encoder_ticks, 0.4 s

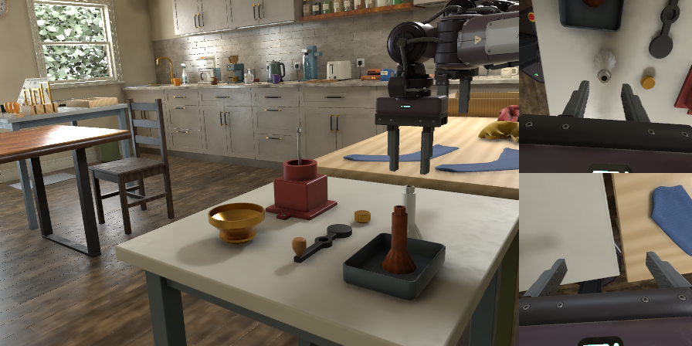R joints -4 -7 -1 106 -31 -104 30, 416 -153 996, 0 0 -100, 0 -100 0, 110. L joints -11 6 -21 105 26 -93 92, 372 149 936, 0 0 -100, 99 11 0, 44. Torso joints 945. Base. Camera 21 873 1127, 69 -68 -24, -71 -70 -6
2000,1967,2037,3258,1698,864,2395,110,1920,2118,1805,3246,2347,992,3099,44,945,0,0,2048

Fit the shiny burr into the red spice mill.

2001,1967,2037,3257,1698,864,2394,110,1907,2082,1838,3184,2337,1061,3068,44,945,0,0,2048
